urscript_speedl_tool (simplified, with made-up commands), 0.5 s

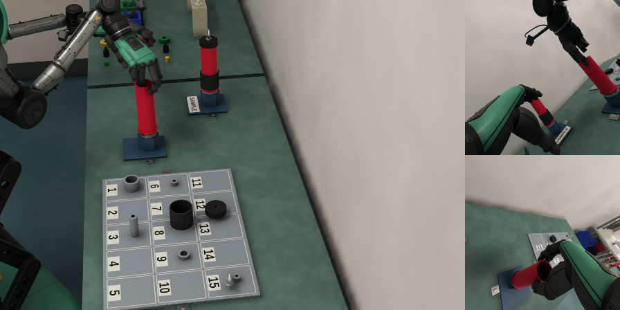R -228 997 1730, -1 100 -2, 77 -1 -64, 39, tips 15 19 124, 24 71 125, 6 74 125, -10 43 56, -22 41 51. L -279 1028 1958, 64 70 -32, -63 71 31, 96, tips 15 12 123, 21 -106 124, 4 -106 125, -12 -107 122, -28 -104 102. Base. Camera 1184, 0 58 82, 100 0 0

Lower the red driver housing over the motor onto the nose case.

right: speedl(in_tool([0.000, 0.000, 0.000, -0.01, -0.01, 0.04]), a=5)
right: rq_move(191)
right: set_thumb([-0.003, -0.010, 0.002])
right: set_index([0.002, 0.006, 0.000])
right: set_middle([0.000, 0.006, 0.002])
right: set_ring([0.000, 0.000, 0.000])
right: set_little([0.000, 0.000, 0.000])
left: speedl(in_tool([0.000, 0.000, 0.000, 0.00, 0.00, 0.00]), a=5)
left: rq_move(0)
left: set_thumb([0.000, 0.000, 0.000])
left: set_index([0.000, 0.000, 0.000])
left: set_middle([0.000, 0.000, 0.000])
left: set_ring([0.000, 0.000, 0.000])
left: set_little([0.000, 0.000, 0.000])
set_base([0.000, 0.000, 0.000])
